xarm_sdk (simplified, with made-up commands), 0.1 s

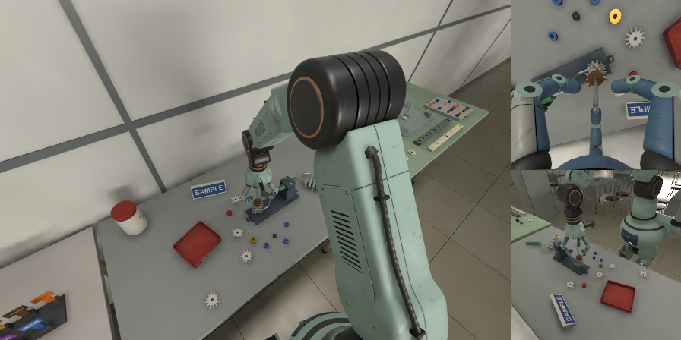R 476 15 137, -1 0 -100, 61 79 -1, 49, tips 0 -32 133, 28 16 133, -28 16 133. Base. Camera 47 182 754, 65 -24 -73, -35 -94 0
arm.set_servo_cartesian([475.9, 15.0, 136.5, -179.5, -0.5, 142.2])
arm.set_gripper_position(291)
arm.move_thumb(0.0, -32.2, 132.7)
arm.move_index(28.1, 16.2, 133.0)
arm.move_middle(-28.0, 16.2, 133.0)
base.move(0.0, 0.0, 0.0)

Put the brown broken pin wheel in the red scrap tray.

arm.set_servo_cartesian([475.9, 15.0, 112.5, -179.6, -0.3, 142.2])
arm.set_gripper_position(289)
arm.move_thumb(0.0, -32.1, 132.7)
arm.move_index(28.4, 16.7, 132.9)
arm.move_middle(-27.6, 16.2, 132.9)
base.move(0.1, 0.0, 0.0)
